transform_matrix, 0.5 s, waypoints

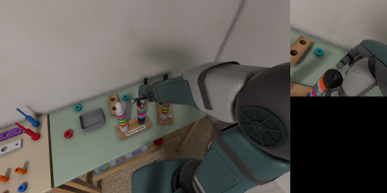R 436 135 205, 0 21 -98, 100 1 0, 33, tips 15 14 124, 15 80 125, 7 44 71. Base. Camera 15 164 774, 62 -8 -78, -12 -99 0
matrix: -0.014 1.000 -0.003 0.436 0.979 0.014 0.205 0.135 0.205 0.000 -0.979 0.205; gripper: 0.033; thumb: 0.015 0.014 0.124; index: 0.015 0.080 0.125; middle: 0.007 0.044 0.071
base: 0.000 0.000 0.000

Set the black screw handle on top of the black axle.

matrix: -0.013 1.000 -0.003 0.437 0.979 0.013 0.205 0.135 0.205 0.000 -0.979 0.220; thumb: 0.015 0.013 0.124; index: 0.015 0.081 0.125; middle: 0.007 0.044 0.074
base: 0.000 0.000 -0.001
